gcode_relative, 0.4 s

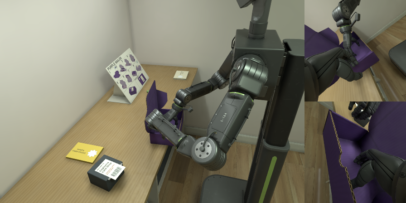R 419 6 814, 1 1 -100, 68 73 1, 58, tips 11 3 104, 18 72 105, 3 76 105, -11 76 102, -23 78 91. L 408 165 895, -2 -3 -100, -12 99 -2, 25, tips 12 -20 105, 17 -57 105, 3 -59 105, -10 -59 102, -23 -61 92. Base. Camera 145 979 1629, 31 -79 -53, -94 -32 -7

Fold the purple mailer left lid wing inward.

T1 G91 G1 X0.0 Y0.0 Z0.0 A0.0 B0.0 C0.0 S58.2
T2 G91 G1 X18.4 Y34.0 Z19.1 A-6.6 B5.6 C13.0 S25.6
T2 M100 (index) 0.0 -1.4 0.1
